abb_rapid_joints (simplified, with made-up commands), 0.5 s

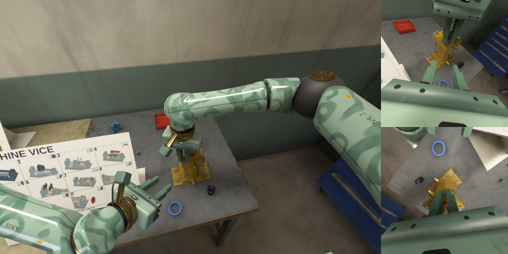R joints 91 22 -101 96 114 -93 131, 449 -67 167, 0 0 -100, 47 88 0, 12. L joints 88 32 -129 136 4 -72 -57, 366 15 174, 62 -62 -49, -70 -71 0, 36. Torso joints 399. Base. Head -13 44. Camera 127 -18 620, 71 -16 -69, -22 -98 0
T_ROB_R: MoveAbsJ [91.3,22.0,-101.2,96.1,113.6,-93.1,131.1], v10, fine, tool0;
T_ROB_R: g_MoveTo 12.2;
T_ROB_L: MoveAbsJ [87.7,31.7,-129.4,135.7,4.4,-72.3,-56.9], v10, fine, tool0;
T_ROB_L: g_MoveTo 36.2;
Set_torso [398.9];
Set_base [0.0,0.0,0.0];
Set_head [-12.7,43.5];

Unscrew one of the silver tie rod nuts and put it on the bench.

T_ROB_R: MoveAbsJ [86.2,22.5,-94.6,95.8,113.1,-100.0,78.0], v60, fine, tool0;
T_ROB_R: g_MoveTo 7.3;
